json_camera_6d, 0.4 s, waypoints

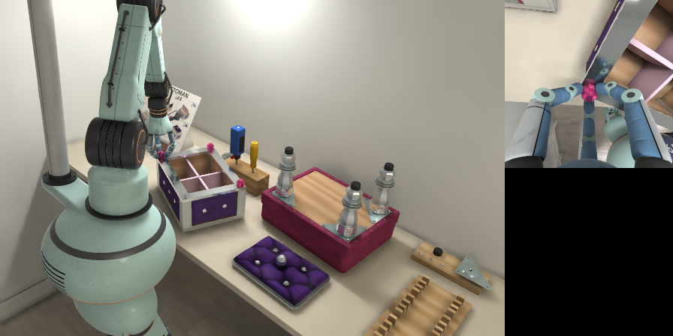R -328 -54 1528, -6 86 51, 39 49 -78, 21, tips 0 -19 146, 16 10 147, -15 9 147. Base. Camera 903, 6 -86 -51
{"arm": {"position": [-0.328, -0.054, 1.528], "rotation": [0.919, -0.151, 0.365, 0.390, 0.490, -0.779], "gripper": 0.021, "thumb": [0.000, -0.019, 0.146], "index": [0.016, 0.010, 0.147], "middle": [-0.015, 0.009, 0.147]}, "base": [0.000, 0.000, 0.000]}

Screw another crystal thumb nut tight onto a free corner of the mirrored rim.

{"arm": {"position": [-0.329, -0.054, 1.528], "rotation": [0.321, -0.469, 0.823, 0.945, 0.214, -0.246], "gripper": 0.035, "thumb": [0.000, -0.025, 0.146], "index": [0.022, 0.012, 0.147], "middle": [-0.023, 0.014, 0.147]}, "base": [0.000, 0.001, 0.000]}
